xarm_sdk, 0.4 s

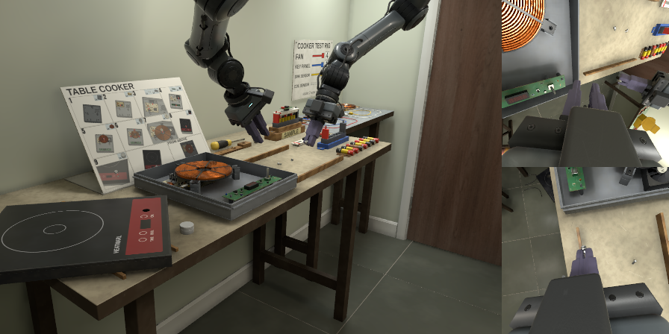R 319 -5 908, -1 52 -86, 99 15 8, 3. L 347 173 949, -1 -57 -82, -1 -82 57, 18. Base. Camera -396 927 1195, 68 -66 -30, -69 -72 2
right.set_servo_cartesian([319.3, -4.5, 907.5, 174.8, -30.7, 101.1])
right.set_gripper_position(24)
left.set_servo_cartesian([347.2, 173.4, 948.8, 145.1, 0.1, -1.1])
left.set_gripper_position(164)
base.move(0.0, 0.0, 0.0)

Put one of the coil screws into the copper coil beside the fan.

right.set_servo_cartesian([339.1, 102.8, 910.5, 178.5, -38.1, 91.9])
right.set_gripper_position(0)
left.set_servo_cartesian([346.9, 173.6, 948.7, 145.2, 0.1, -1.2])
